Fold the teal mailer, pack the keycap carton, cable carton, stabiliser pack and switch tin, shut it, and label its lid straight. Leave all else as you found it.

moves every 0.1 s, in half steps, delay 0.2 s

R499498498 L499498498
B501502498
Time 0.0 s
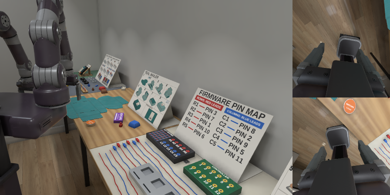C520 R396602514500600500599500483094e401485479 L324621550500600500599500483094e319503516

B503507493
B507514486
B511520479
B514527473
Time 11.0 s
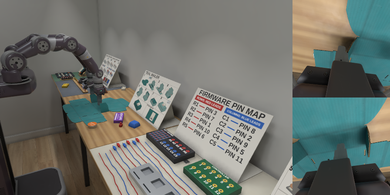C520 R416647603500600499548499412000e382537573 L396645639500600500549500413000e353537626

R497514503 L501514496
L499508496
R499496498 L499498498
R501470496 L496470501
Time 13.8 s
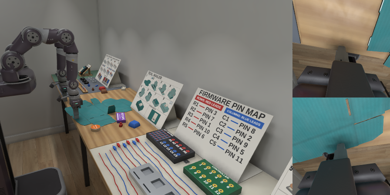C520 R387652556500600500548500412000e385525555 L341652639500600500549500413000e339526638

hold
hold
R498486501 L500478500
R499458504500494500516 L508454504
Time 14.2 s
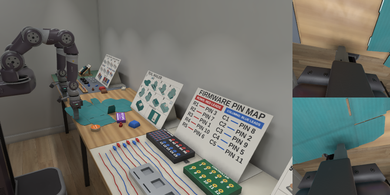C520 R387652556500600500548500412000e385525555 L341652639500600500549500413000e339526638

R497426522500468500500 L525434519
R492412540500440500536 L545430534
R491426557500420500500 L563442547
R490450568500408500518 L576458553
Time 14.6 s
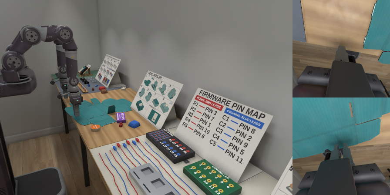C520 R387641560500600500562500422029e378512555 L346642642500600500549500413000e335514637

R487468578500402500500 L585474555
R484478581500402500517 L589484554
R481486584501402502500 L588492552
R478492583501406502508 L585496548
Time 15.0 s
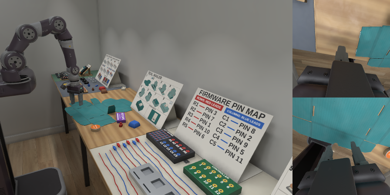C520 R385631575501600500598499479068e370506563 L363633654500600500549500413000e337515639

R480498567500424500500 L569498539
R487498550500444500500 L550500526
R491498524501470502500 L525500513
R496498506
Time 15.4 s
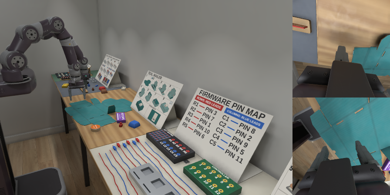C520 R381630591500600499591500541080e364508571 L380633663499600499548500413000e342523642

R497498499502500499500
R499500498
L499498498
B500499500
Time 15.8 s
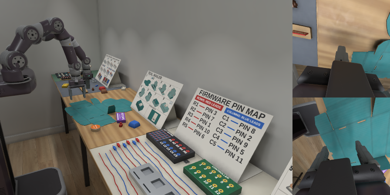C520 R381630593500600500588500548080e364508572 L382633664500600500548500413000e342523642

B501492504
B502479511
B504464518
B505453523
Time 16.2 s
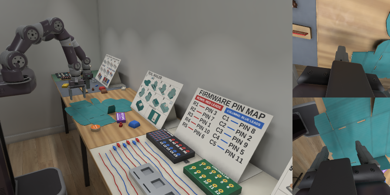C520 R381630593500600499587500549080e366508569 L382633664500600499549499413000e343523639

B506446526
B506443528
B506445527
B505452524
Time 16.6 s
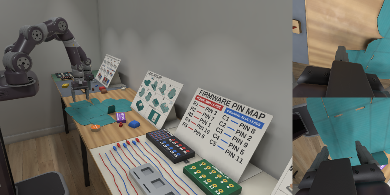C520 R392630581500600500584500555080e378508557 L387633652500600500555500417000e350523625

B504462519
B503475513
hold
hold
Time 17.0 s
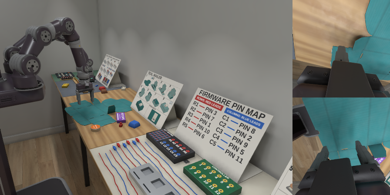C520 R402630571500600500580500560080e388508548 L392633642500600500561500421000e356523614

hold
hold
hold
R503498495
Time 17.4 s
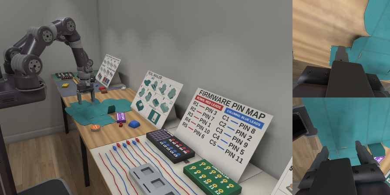C520 R401630572500600499579500561080e388508548 L391633643500600500561499421000e356523614

hold
hold
hold
R499518496 L499506496
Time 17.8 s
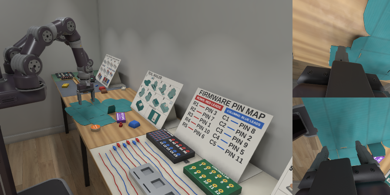C520 R402630572500600500579500561080e388508548 L392633642500600500561500421000e356523614

R500540494 L502516493
R499562492 L504528492
R499574490 L503534491
R499564492 L503536489
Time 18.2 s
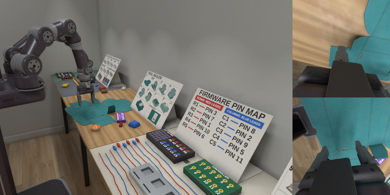C520 R402636571500600499579500561080e390515551 L392635642500600500561500421000e357526614

R498546494 L503534491
R498532494 L503534491502502499500
R499524496 L503534489
R499520498 L505530488
